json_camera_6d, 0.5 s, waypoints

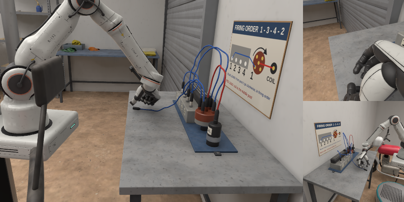R -84 8 1284, -55 62 56, 52 -27 81, 14, tips 25 42 155, 25 92 157, 9 62 105, -14 57 94, -31 56 84. Base. Camera 474, 4 -94 -33
{"arm": {"position": [-0.084, 0.008, 1.284], "rotation": [-0.653, -0.738, 0.172, 0.522, -0.273, 0.808], "gripper": 0.014, "thumb": [0.025, 0.042, 0.155], "index": [0.025, 0.092, 0.157], "middle": [0.009, 0.062, 0.105], "ring": [-0.014, 0.057, 0.094], "little": [-0.031, 0.056, 0.084]}, "base": [0.000, 0.000, 0.000]}

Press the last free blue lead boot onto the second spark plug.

{"arm": {"position": [-0.080, 0.033, 1.275], "rotation": [-0.770, -0.628, 0.117, 0.373, -0.294, 0.880], "gripper": 0.014, "thumb": [0.025, 0.042, 0.154], "index": [0.025, 0.091, 0.156], "middle": [0.009, 0.062, 0.105], "ring": [-0.014, 0.057, 0.094], "little": [-0.031, 0.056, 0.084]}, "base": [0.000, 0.000, 0.000]}
